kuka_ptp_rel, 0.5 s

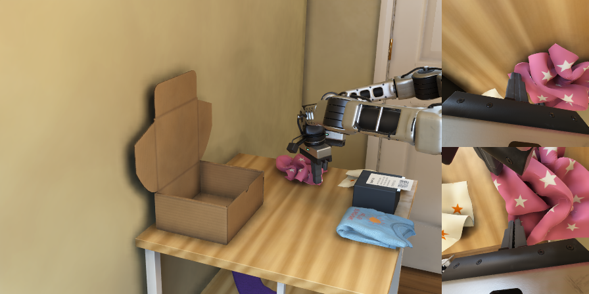R joints 84 20 -104 49 -72 72 -83, 574 -149 15, -6 20 -98, 95 31 1, 2. L joints 85 -7 -112 40 111 -71 107, 532 -47 15, -6 -12 -99, 89 -45 0, 0. Torso joints 359. Base. Camera -257 1237 652, 64 -69 -34, -74 -68 0

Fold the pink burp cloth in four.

R: PTP_REL {A1 0.02, A2 0.05, A3 -0.01, A4 0.11, A5 -0.02, A6 -0.02, A7 0.06}
R: GRIP(2.0)
L: PTP_REL {A1 1.09, A2 0.30, A3 -0.39, A4 1.99, A5 -0.64, A6 -0.11, A7 1.81}
L: GRIP(10.0)
